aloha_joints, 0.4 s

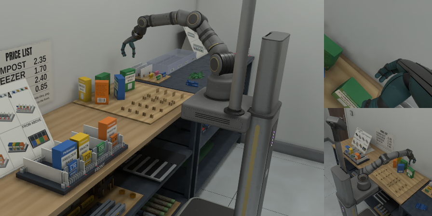R joints 34 48 33 62 -27 44 4, 646 -141 216, -7 1 -100, 99 -13 -7, 51, tips 12 7 104, 17 71 105, 3 71 105. Torso joints 580. Base. Camera -453 1726 757, 39 -84 -36, -89 -44 6
[0.591, 0.836, 0.569, 1.081, -0.463, 0.761, 0.070, 0.63, 0.012, 0.007, 0.104, 0.017, 0.071, 0.105, 0.003, 0.071, 0.105, 0.580, 0.000, 0.000, 0.000]

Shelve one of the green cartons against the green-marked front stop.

[0.550, 0.936, 0.527, 1.016, -0.482, 0.760, 0.079, 0.63, 0.012, 0.007, 0.104, 0.017, 0.071, 0.105, 0.003, 0.071, 0.105, 0.580, 0.000, 0.000, 0.000]
